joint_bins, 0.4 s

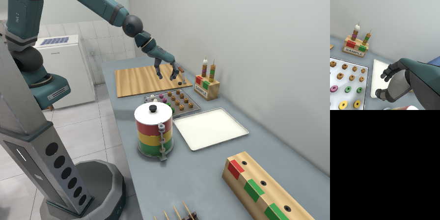R joints 74 23 103 17 5, 237 -567 1064, 5 0 -100, 20 -98 1, 31, tips 15 24 124, 24 70 125, 6 70 125. Torso joints 665. Base. Camera -414 -807 1382, 76 29 -58, 34 -94 -2

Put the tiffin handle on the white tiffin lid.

98 142 106 135 136 83 128 128 128 128 128 128 128 128 128 128 128 128 128
